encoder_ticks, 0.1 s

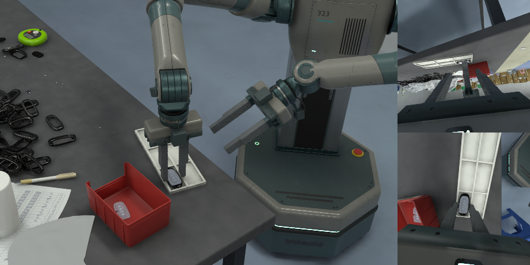R joints -55 143 33 72 128 -71 -14, 699 -431 29, -1 0 -100, -47 88 0, 35. L joints 104 0 -103 94 -132 33 -113, 628 -318 98, 43 -75 -50, 87 50 0, 75. Torso joints 440. Camera 1762 -278 1010, -78 -7 -62, -11 99 3
1420,3673,2428,2868,3508,1244,1888,35,3227,2049,881,3121,546,2423,758,75,440

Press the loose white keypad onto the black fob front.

1420,3674,2428,2868,3508,1243,1888,35,3227,2049,881,3121,546,2423,758,75,440
